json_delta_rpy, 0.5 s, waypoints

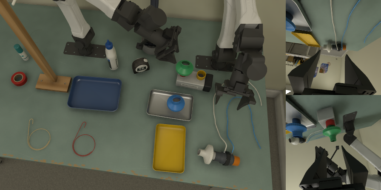R 150 101 158, 9 83 -56, -99 11 1, 48. L 307 307 123, 67 -11 -74, 16 99 -1, 75. Camera 705 73 982, -42 -8 -91, -14 99 -2

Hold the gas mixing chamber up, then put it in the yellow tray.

{"right": {"position": {"x": 2.7, "y": 47.1, "z": -43.5}, "rotation": {"roll": 0.3, "pitch": -0.6, "yaw": 1.5}}}
